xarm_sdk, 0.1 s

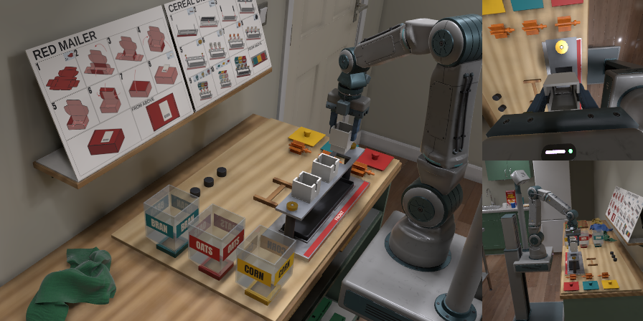R 372 -168 228, 0 1 -100, -100 -1 0, 56. Base. Camera -115 1111 967, 46 -71 -54, -82 -57 4
arm.set_servo_cartesian([371.8, -168.4, 228.0, -180.0, 0.5, -89.1])
arm.set_gripper_position(430)
base.move(0.0, 0.0, 0.0)

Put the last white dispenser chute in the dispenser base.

arm.set_servo_cartesian([370.0, -171.7, 215.7, -179.9, 0.3, -89.1])
arm.set_gripper_position(352)
base.move(-0.1, 0.0, 0.0)
